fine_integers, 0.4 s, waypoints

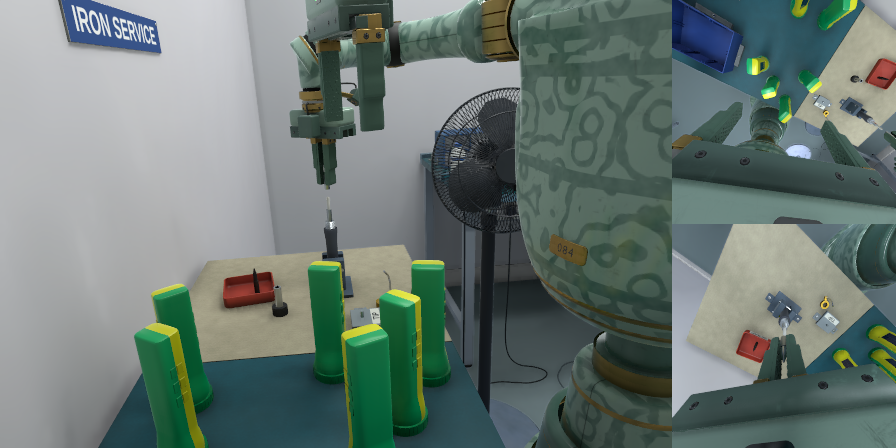R 353 -360 221, 0 0 -100, -57 82 0, 9. L 411 -26 359, 0 0 -100, 0 -100 0, 110. Base. Camera 564 434 400, -26 -92 -31, -95 29 -7
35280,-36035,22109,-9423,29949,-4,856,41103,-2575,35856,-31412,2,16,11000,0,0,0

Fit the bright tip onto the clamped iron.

35339,-35843,21309,-9422,29950,-2,0,41089,-2588,35840,-31413,5,15,11000,19,2,1
